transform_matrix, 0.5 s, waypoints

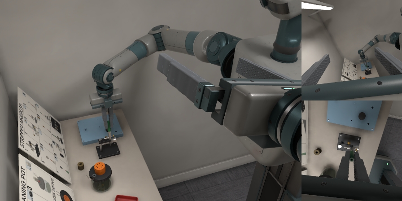R 455 -489 158, 0 0 -100, -100 -5 0, 12. L 418 239 842, 7 -98 -16, -97 -3 -24, 128. Base. Camera 629 604 1078, -26 -77 -59, -95 32 0
right matrix: 0.053 -0.999 0.001 0.455 -0.999 -0.053 0.002 -0.489 -0.002 -0.001 -1.000 0.158; gripper: 0.012
left matrix: -0.228 -0.971 0.072 0.418 -0.174 -0.033 -0.984 0.239 0.958 -0.237 -0.161 0.842; gripper: 0.128
base: 0.000 0.000 0.000

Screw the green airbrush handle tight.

right matrix: -0.211 -0.977 -0.001 0.455 -0.977 0.211 0.002 -0.489 -0.002 0.001 -1.000 0.158; gripper: 0.000
left matrix: -0.230 -0.971 0.073 0.419 -0.174 -0.033 -0.984 0.239 0.958 -0.239 -0.161 0.842
base: 0.000 0.000 0.001
